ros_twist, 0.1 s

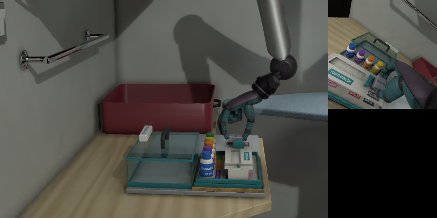R 406 115 109, 6 11 -99, 95 31 9, 34, tips 15 22 124, 23 70 125, 6 71 125, -10 42 56, -22 42 51. Base. Camera -86 1557 541, 44 -87 -23, -90 -44 -2

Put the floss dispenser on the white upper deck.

twist: {linear: {x: -0.004, y: -0.012, z: -0.018}, angular: {x: 0.00, y: 0.00, z: 0.00}}
gripper: {position: 0.019}
thumb: {thumb_x: 0.000, thumb_y: 0.000, thumb_z: 0.000}
index: {index_x: 0.000, index_y: 0.000, index_z: 0.000}
middle: {middle_x: 0.000, middle_y: 0.000, middle_z: 0.000}
ring: {ring_x: 0.000, ring_y: 0.000, ring_z: 0.000}
little: {little_x: 0.000, little_y: 0.000, little_z: 0.000}
cmd_vel: {linear: {x: 0.000, y: 0.000}, angular: {z: 0.00}}
